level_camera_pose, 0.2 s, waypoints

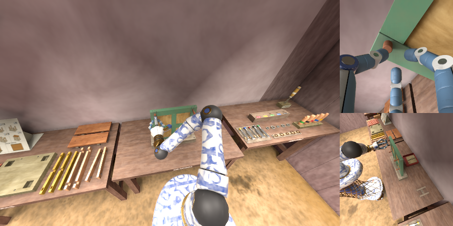R -100 580 549, -21 2 98, 1 100 -2, 27, tips 0 -21 146, 19 11 146, -19 11 146. Base. Head -10 43. Camera 942, 0 68 73, 100 0 0
R475645387479502598501600498027t500500500i500500500m500500500 B500500500 E500500

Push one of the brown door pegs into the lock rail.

R476657384477501597501600499027t500499500i500499500m501501500
